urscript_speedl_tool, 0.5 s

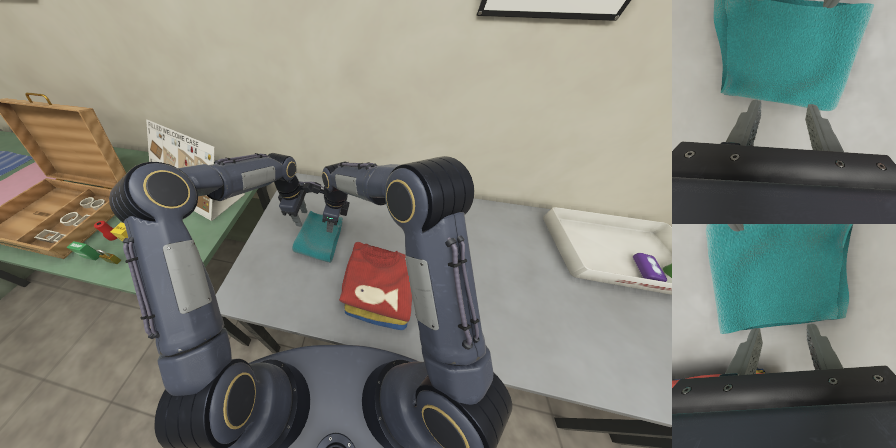R -14 594 504, -9 99 13, 23 -10 97, 49. L -123 593 529, 14 99 6, -23 9 -97, 50. Base. Head 0 50. Camera 710, 0 77 64, 100 0 0

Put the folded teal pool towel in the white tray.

speedl(in_tool([0.004, -0.050, 0.001, -0.05, 0.01, -0.01]), a=5) # right
rq_move(141) # right
speedl(in_tool([0.000, 0.042, 0.003, 0.05, 0.02, 0.00]), a=5) # left
rq_move(140) # left
set_base([0.000, 0.000, 0.000])
set_head([0.00, 0.00])
